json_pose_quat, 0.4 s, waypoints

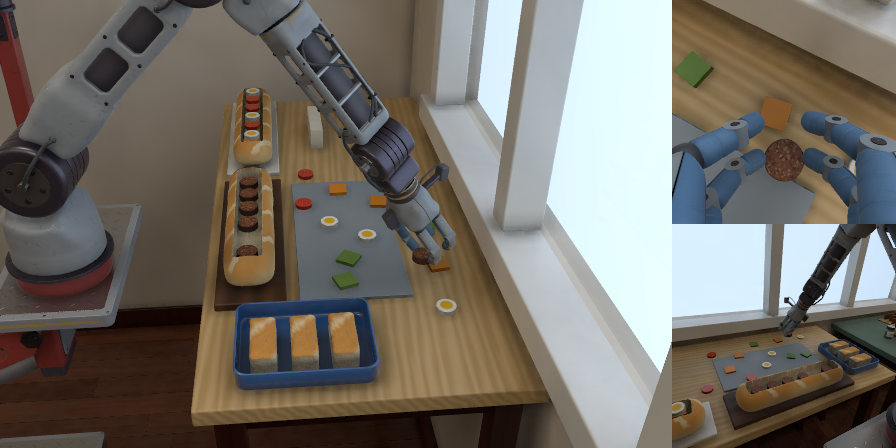R 915 1 68, 41 22 -89, 49 -87 1, 30, tips 18 -23 145, 18 22 146, -18 24 146, -18 -25 146. Base. Camera 651 -1032 779, 8 84 -54, 100 -9 0
{"arm": {"position": [0.915, 0.001, 0.068], "rotation": [0.057, -0.940, -0.245, -0.232], "gripper": 0.030, "thumb": [0.018, -0.023, 0.145], "index": [0.018, 0.022, 0.146], "middle": [-0.018, 0.024, 0.146], "ring": [-0.018, -0.025, 0.146]}, "base": [0.000, 0.000, 0.000]}

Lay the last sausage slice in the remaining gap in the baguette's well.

{"arm": {"position": [0.859, 0.023, 0.088], "rotation": [0.132, -0.825, -0.504, -0.219], "gripper": 0.029, "index": [0.018, 0.022, 0.145], "middle": [-0.018, 0.022, 0.146], "ring": [-0.018, -0.022, 0.146]}}
